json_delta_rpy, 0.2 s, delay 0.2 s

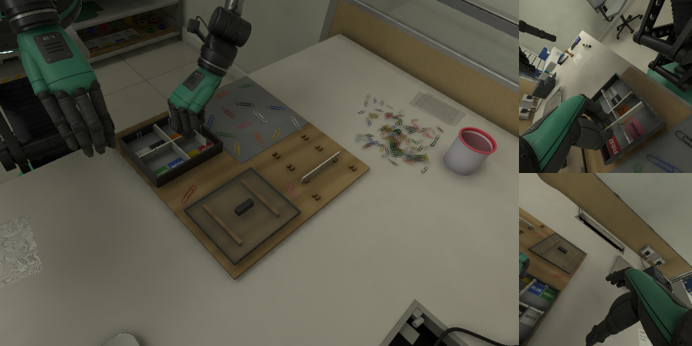R 431 9 207, 0 0 -100, 100 0 0, 96, tips 15 -12 123, 21 106 124, 4 106 125, -13 107 122, -28 104 102. L 401 212 63, 13 6 -99, -1 100 6, 0, tips 15 -40 124, 21 -54 124, 4 -54 122, -10 -40 66, -21 -39 60. Camera 892 -104 609, -43 49 -75, 64 76 13

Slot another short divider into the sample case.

{"left": {"position": {"x": 0.2, "y": -1.5, "z": -0.6}}}
